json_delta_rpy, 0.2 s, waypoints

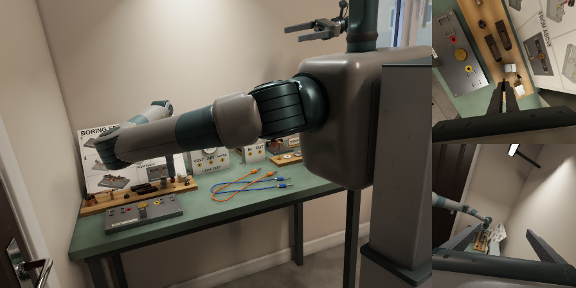R 550 -246 562, 34 94 -7, 91 -30 28, 128. L 638 324 84, 0 0 -100, 91 -41 0, 8. Base. Camera -408 618 546, 85 -41 -32, -46 -88 -10

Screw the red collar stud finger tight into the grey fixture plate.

{"right": {"position": {"x": 1.0, "y": 0.3, "z": 0.7}}, "left": {"position": {"x": -12.6, "y": 40.5, "z": -2.4}, "rotation": {"roll": 0.1, "pitch": 0.1, "yaw": 12.2}, "grip": 0.00}, "base": {"forward": 0.1, "left": 0.0, "turn_left": 0.0}}
